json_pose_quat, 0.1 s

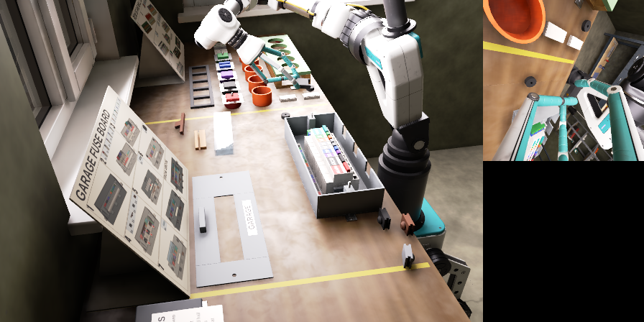R 358 -100 101, -71 16 -68, -67 14 73, 49, tips 0 25 182, 31 16 200, -30 15 200. Base. Camera 633 1120 666, -7 -83 -56, -99 12 -6
{"arm": {"position": [0.358, -0.100, 0.101], "rotation": [0.250, 0.575, -0.714, -0.311], "gripper": 0.049, "thumb": [0.000, 0.025, 0.182], "index": [0.031, 0.016, 0.200], "middle": [-0.030, 0.015, 0.200]}, "base": [0.000, 0.000, 0.000]}

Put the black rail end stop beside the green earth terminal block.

{"arm": {"position": [0.358, -0.102, 0.101], "gripper": 0.034, "thumb": [0.000, 0.026, 0.182], "index": [0.019, 0.013, 0.198], "middle": [-0.018, 0.013, 0.198]}, "base": [-0.005, 0.004, 0.000]}
